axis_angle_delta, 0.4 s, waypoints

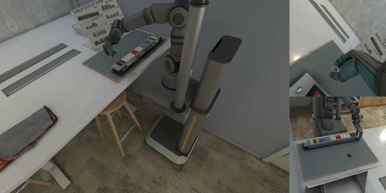R 446 144 1096, 0 -1 -100, 100 6 0, 19, tips 13 22 104, 17 53 105, 4 54 105. Base. Camera -219 618 1607, 42 -48 -77, -80 -59 -6

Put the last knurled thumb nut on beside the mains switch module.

position: -7.3 3.1 -0.3; rotation: 0.01 0.00 1.00 16.2; gripper: 0.6; thumb: 0.1 1.5 -0.4; index: 0.0 -1.0 -0.3; middle: 0.0 -0.5 -0.2
base: 0.0 -0.1 0.0
